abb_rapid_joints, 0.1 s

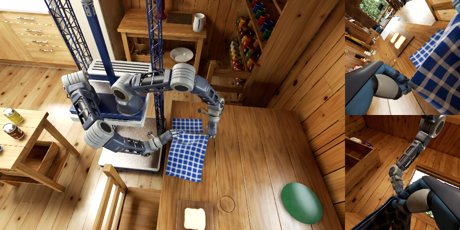R joints -34 87 34 92 -83 -73 10, 307 433 182, -56 77 -32, 0 39 92, 0, tips 14 33 105, 18 43 106, 3 41 107, -11 38 102. L joints 71 55 -27 98 -105 -62 36, 309 623 168, 0 0 -100, -100 0 0, 0, tips 12 -36 104, 18 -44 106, 4 -34 103, -10 -38 102. Torso joints 617. Camera 866 434 1116, -59 -3 -81, -9 100 2
T_ROB_R: MoveAbsJ [-33.5,87.1,34.5,92.4,-82.5,-73.2,9.5], vmax, fine, tool0;
T_ROB_R: g_MoveTo 0.0;
T_ROB_R: Set_thumb [13.8,33.2,105.0];
T_ROB_R: Set_index [18.0,43.3,105.9];
T_ROB_R: Set_middle [2.8,40.6,106.6];
T_ROB_R: Set_ring [-10.7,38.2,102.3];
T_ROB_L: MoveAbsJ [70.9,55.0,-26.8,98.0,-105.3,-62.1,35.7], vmax, fine, tool0;
T_ROB_L: g_MoveTo 0.0;
T_ROB_L: Set_thumb [12.4,-35.5,103.6];
T_ROB_L: Set_index [18.1,-44.2,106.0];
T_ROB_L: Set_middle [3.9,-33.8,102.6];
T_ROB_L: Set_ring [-10.4,-37.9,101.7];
Set_torso [617.1];

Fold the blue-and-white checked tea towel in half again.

T_ROB_R: MoveAbsJ [-32.6,81.4,35.3,91.4,-82.1,-70.6,16.7], vmax, fine, tool0;
T_ROB_R: Set_thumb [19.8,75.9,75.5];
T_ROB_R: Set_index [14.6,15.2,89.5];
T_ROB_R: Set_middle [4.7,25.4,97.2];
T_ROB_R: Set_ring [-10.7,38.8,102.3];
T_ROB_L: MoveAbsJ [67.6,52.2,-28.1,94.3,-107.9,-63.8,43.8], vmax, fine, tool0;
T_ROB_L: Set_thumb [19.2,-73.9,76.7];
T_ROB_L: Set_index [15.1,-17.6,90.5];
T_ROB_L: Set_middle [4.9,-26.4,97.6];
